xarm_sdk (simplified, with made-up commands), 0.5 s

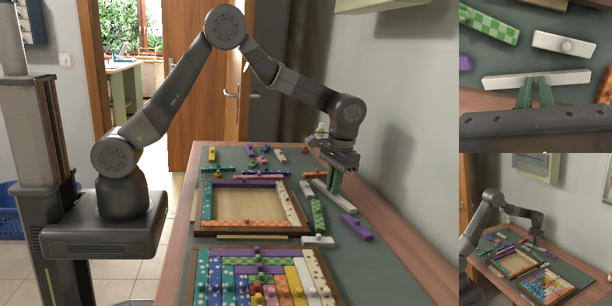R 663 -49 45, 0 0 -100, -27 96 0, 10. Base. Camera 326 -776 427, 5 93 -36, 100 -4 4
arm.set_servo_cartesian([662.6, -49.0, 45.4, -179.8, 0.1, -164.1])
arm.set_gripper_position(78)
base.move(0.0, 0.0, 0.0)

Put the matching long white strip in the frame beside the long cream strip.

arm.set_servo_cartesian([650.8, -53.0, 81.0, -179.7, 0.0, -165.8])
arm.set_gripper_position(63)
